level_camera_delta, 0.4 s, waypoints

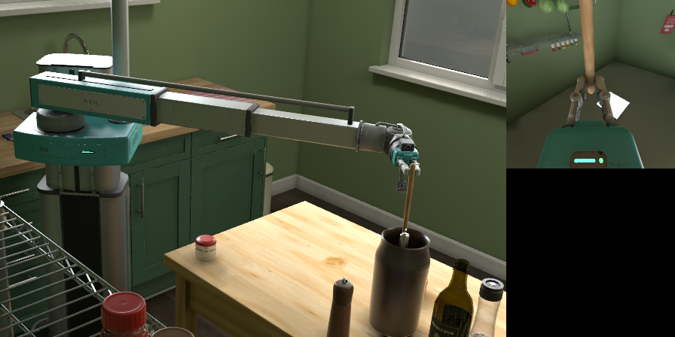R 406 597 1510, -3 2 -100, 100 0 -3, 11. Camera 1004, 2 37 93, 100 -5 0

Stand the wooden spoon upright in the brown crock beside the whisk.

R500546500498500500489
